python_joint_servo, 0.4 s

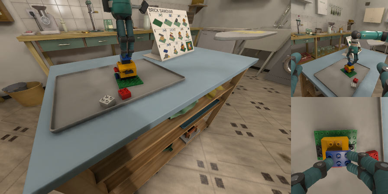R joints 81 77 -57 109 -89 89 73, 471 -276 899, 0 2 -100, -93 37 1, 22, tips 0 -19 146, 12 20 147, -12 20 147. L joints 21 52 31 141 -72 55 -104, 377 175 1136, 46 -89 -7, -89 -46 4, 126, tips 0 75 145, 12 -74 147, -12 -74 147. Torso joints 432. Base. Head -46 38. Camera 163 -62 980, 55 -57 -61, -72 -70 0
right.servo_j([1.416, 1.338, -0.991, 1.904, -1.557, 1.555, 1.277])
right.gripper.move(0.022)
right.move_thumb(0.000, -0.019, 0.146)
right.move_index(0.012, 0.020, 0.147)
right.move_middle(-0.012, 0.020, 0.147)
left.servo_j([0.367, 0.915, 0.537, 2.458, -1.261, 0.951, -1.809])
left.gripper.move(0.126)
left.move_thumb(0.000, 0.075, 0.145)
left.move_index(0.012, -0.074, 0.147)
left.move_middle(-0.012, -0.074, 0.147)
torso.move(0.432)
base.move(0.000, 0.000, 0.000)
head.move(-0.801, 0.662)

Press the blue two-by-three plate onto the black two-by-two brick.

right.servo_j([1.416, 1.336, -0.992, 1.906, -1.556, 1.556, 1.280])
right.gripper.move(0.033)
right.move_thumb(0.000, -0.027, 0.145)
right.move_index(0.012, 0.026, 0.147)
right.move_middle(-0.012, 0.025, 0.147)
left.servo_j([0.366, 0.913, 0.536, 2.458, -1.261, 0.952, -1.810])
